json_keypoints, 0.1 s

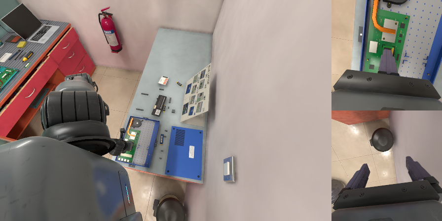R 114 -222 160, 12 4 -99, 87 -49 9, 94. L 25 350 46, 18 29 -94, 86 -51 0, 0. Base. Head 70 63. Camera 181 60 961, 15 43 -89, 94 -33 0
{"right": {"points": [99.5, -226.7, 279.3, 65.0, -194.4, 155.1, 163.7, -250.5, 165.4]}, "left": {"points": [3.4, 315.0, 159.4, 33.2, 344.6, 46.5, 16.0, 354.8, 46.4]}, "base": [0.0, 0.0, 0.000], "head": [1.230, 1.096]}

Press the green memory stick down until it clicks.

{"right": {"points": [99.3, -226.9, 279.5, 64.8, -194.5, 155.3, 163.5, -250.7, 165.7]}, "left": {"points": [3.4, 314.9, 157.8, 33.4, 344.4, 45.0, 15.9, 354.8, 44.9]}, "base": [-0.1, 0.1, 0.000], "head": [1.228, 1.096]}
